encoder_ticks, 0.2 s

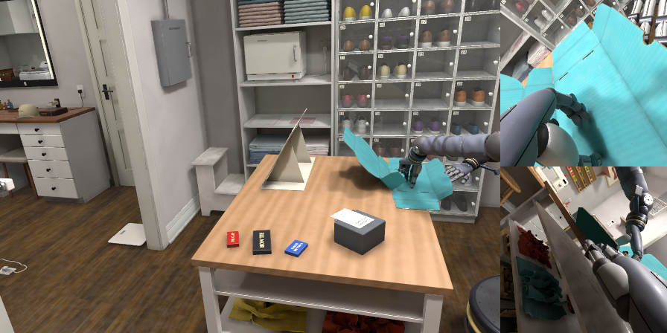R joints -16 31 -23 122 53 -25 -51, 395 -73 787, 53 31 -79, 37 75 55, 29, tips 55 104 75, 27 143 97, 5 153 102, -17 143 99, -38 119 90. L joints 83 31 -101 83 105 -41 -41, 571 41 858, 11 1 -99, -14 99 -1, 47, tips 15 -16 125, 24 -78 125, 7 -79 126, -10 -40 66, -22 -39 60. Torso joints 669. Base. Camera 725 1599 1523, 31 -88 -36, -95 -30 -7
1861,2401,1788,3438,2648,1765,1468,29,55,104,75,27,143,97,5,153,102,-17,143,99,-38,119,90,2994,2395,902,2996,3240,1581,1583,47,15,-16,125,24,-78,125,7,-79,126,-10,-40,66,-22,-39,60,669,0,0,2048

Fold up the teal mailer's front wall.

1908,2378,1808,3443,2628,1709,1508,29,56,104,74,27,143,97,5,153,103,-18,144,97,-40,122,85,2973,2389,899,2978,3243,1587,1561,50,15,-16,125,24,-83,125,7,-78,125,-10,-40,66,-21,-39,59,669,0,0,2048
